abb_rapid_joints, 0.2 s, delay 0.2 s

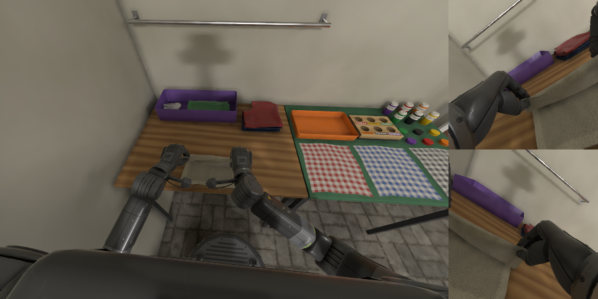R joints 17 16 -57 117 -32 -70 63, 431 1 884, 50 12 -86, 86 3 51, 1, tips 15 36 125, 22 52 126, 2 52 126, -13 47 122, -28 49 109. L joints -12 19 -8 128 2 -45 21, 426 198 884, 50 -12 -86, -86 2 -51, 2, tips 15 -36 125, 22 -52 126, 4 -53 126, -13 -47 122, -27 -49 109. Torso joints 333. Base. Head 5 52. Camera 72 7 1417, 60 5 -80, 9 -100 0
T_ROB_R: MoveAbsJ [16.6,16.3,-56.8,116.7,-32.2,-70.0,62.6], vmax, fine, tool0;
T_ROB_R: g_MoveTo 0.9;
T_ROB_R: Set_thumb [15.3,35.9,124.6];
T_ROB_R: Set_index [22.3,51.7,126.1];
T_ROB_R: Set_middle [2.3,51.9,126.3];
T_ROB_R: Set_ring [-12.6,47.1,121.9];
T_ROB_R: Set_little [-27.8,49.3,109.2];
T_ROB_L: MoveAbsJ [-12.0,18.6,-7.7,127.9,2.1,-44.9,21.2], vmax, fine, tool0;
T_ROB_L: g_MoveTo 1.6;
T_ROB_L: Set_thumb [15.2,-36.0,125.0];
T_ROB_L: Set_index [21.5,-52.3,126.3];
T_ROB_L: Set_middle [4.5,-52.9,126.3];
T_ROB_L: Set_ring [-12.9,-47.2,121.5];
T_ROB_L: Set_little [-27.1,-48.9,109.4];
Set_torso [333.3];
Set_base [0.0,0.0,0.0];
Set_head [5.0,51.9];

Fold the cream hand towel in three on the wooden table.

T_ROB_R: MoveAbsJ [9.5,17.4,-60.0,114.8,-46.9,-65.0,71.4], vmax, fine, tool0;
T_ROB_R: g_MoveTo 0.0;
T_ROB_R: Set_thumb [20.0,72.9,105.8];
T_ROB_R: Set_index [18.5,29.4,115.3];
T_ROB_R: Set_middle [4.8,40.3,120.3];
T_ROB_R: Set_ring [-12.6,47.0,121.9];
T_ROB_R: Set_little [-27.7,49.3,109.2];
T_ROB_L: MoveAbsJ [-21.9,14.8,-6.2,126.0,-4.0,-29.4,21.5], vmax, fine, tool0;
T_ROB_L: g_MoveTo 0.0;
T_ROB_L: Set_thumb [19.8,-74.4,105.7];
T_ROB_L: Set_index [18.5,-27.8,114.4];
T_ROB_L: Set_middle [4.7,-41.4,119.6];
Set_base [0.1,0.0,0.0];
